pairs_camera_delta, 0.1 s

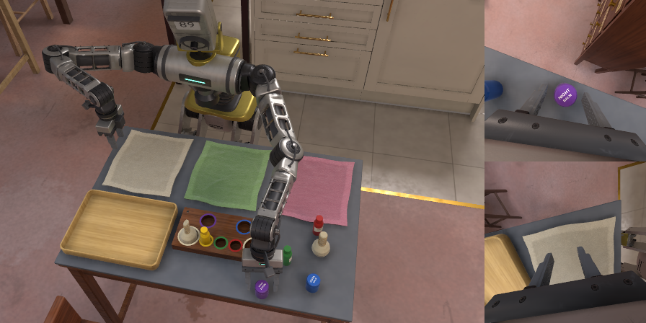R -435 -76 1608, 3 63 77, 22 -76 61, 46. L 56 357 1328, 0 86 51, -100 -3 6, 66. Base. Camera 1300, -3 -63 -77

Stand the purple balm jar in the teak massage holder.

R: position x=+0 y=+0 z=+0 | L: position x=+0 y=+5 z=+4 rotation rx=+0.4 ry=+0.2 rz=-0.2 | base forward=+0 left=+0 turn_left=+0.0
